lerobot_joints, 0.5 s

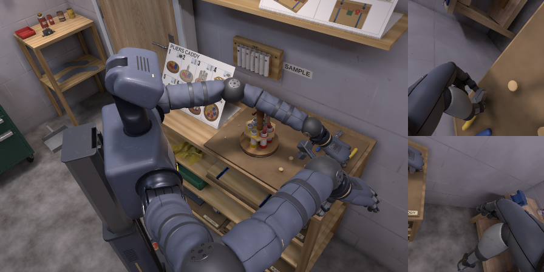R joints -11 127 18 115 100 -49 42, 506 -328 305, 0 0 -100, 100 0 0, 96, tips 15 -12 123, 21 106 124, 4 106 125, -13 107 122, -28 104 102. L joints 86 1 -112 46 83 -31 -9, 738 -35 48, 35 22 -91, -52 85 0, 10, tips 15 -29 125, 15 -63 126, 7 -44 67, -9 -40 59, -21 -40 53. Torso joints 714. Base. Camera 113 -656 1004, 13 70 -70, 96 -27 -9
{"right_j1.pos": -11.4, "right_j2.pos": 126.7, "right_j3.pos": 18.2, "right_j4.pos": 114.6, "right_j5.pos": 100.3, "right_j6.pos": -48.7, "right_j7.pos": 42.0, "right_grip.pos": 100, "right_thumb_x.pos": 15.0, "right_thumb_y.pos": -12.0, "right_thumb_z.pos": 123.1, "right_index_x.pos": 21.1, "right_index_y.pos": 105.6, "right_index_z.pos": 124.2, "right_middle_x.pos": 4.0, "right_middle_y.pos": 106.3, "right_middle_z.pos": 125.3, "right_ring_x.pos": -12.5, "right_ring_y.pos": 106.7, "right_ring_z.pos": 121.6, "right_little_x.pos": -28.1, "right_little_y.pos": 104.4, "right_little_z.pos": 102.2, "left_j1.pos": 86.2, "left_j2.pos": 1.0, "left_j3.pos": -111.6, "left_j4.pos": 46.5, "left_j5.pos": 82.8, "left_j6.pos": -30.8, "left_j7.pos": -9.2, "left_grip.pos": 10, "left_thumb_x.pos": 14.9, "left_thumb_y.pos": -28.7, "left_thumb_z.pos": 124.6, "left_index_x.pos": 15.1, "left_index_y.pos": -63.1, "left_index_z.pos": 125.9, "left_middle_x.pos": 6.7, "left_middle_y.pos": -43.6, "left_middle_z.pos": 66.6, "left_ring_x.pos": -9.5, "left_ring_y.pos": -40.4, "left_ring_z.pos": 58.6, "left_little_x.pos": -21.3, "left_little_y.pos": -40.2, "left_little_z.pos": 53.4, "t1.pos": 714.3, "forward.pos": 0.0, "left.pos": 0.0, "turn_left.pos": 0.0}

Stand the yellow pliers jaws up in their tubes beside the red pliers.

{"right_j1.pos": -11.3, "right_j2.pos": 126.7, "right_j3.pos": 18.2, "right_j4.pos": 114.6, "right_j5.pos": 100.4, "right_j6.pos": -48.8, "right_j7.pos": 42.0, "right_grip.pos": 100, "right_thumb_x.pos": 14.9, "right_thumb_y.pos": -12.0, "right_thumb_z.pos": 123.1, "right_index_x.pos": 21.1, "right_index_y.pos": 105.6, "right_index_z.pos": 124.3, "right_middle_x.pos": 3.9, "right_middle_y.pos": 106.3, "right_middle_z.pos": 125.3, "right_ring_x.pos": -12.6, "right_ring_y.pos": 106.7, "right_ring_z.pos": 121.6, "right_little_x.pos": -28.2, "right_little_y.pos": 104.3, "right_little_z.pos": 102.2, "left_j1.pos": 95.3, "left_j2.pos": 3.5, "left_j3.pos": -109.8, "left_j4.pos": 52.3, "left_j5.pos": 87.5, "left_j6.pos": -37.4, "left_j7.pos": -9.7, "left_grip.pos": 0, "left_thumb_x.pos": 16.0, "left_thumb_y.pos": -37.5, "left_thumb_z.pos": 122.7, "left_index_x.pos": 16.5, "left_index_y.pos": -55.0, "left_index_z.pos": 123.5, "left_middle_x.pos": 6.7, "left_middle_y.pos": -44.6, "left_middle_z.pos": 65.0, "left_ring_x.pos": -10.5, "left_ring_y.pos": -42.6, "left_ring_z.pos": 58.2, "left_little_x.pos": -21.1, "left_little_y.pos": -40.6, "left_little_z.pos": 52.7, "t1.pos": 713.8, "forward.pos": -0.1, "left.pos": 0.0, "turn_left.pos": 0.0}
